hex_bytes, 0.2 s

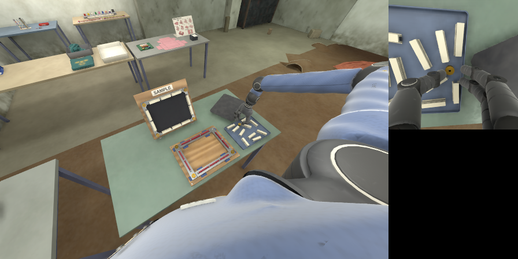R 380 817 709, -3 100 6, -48 -7 87, 30, tips 0 -27 176, 15 26 178, -15 25 178. Base. Camera 872, 0 80 60, 100 0 0

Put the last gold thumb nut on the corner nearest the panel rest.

8067827ED83B7F77FFCC9800800800800800800800800800800800800
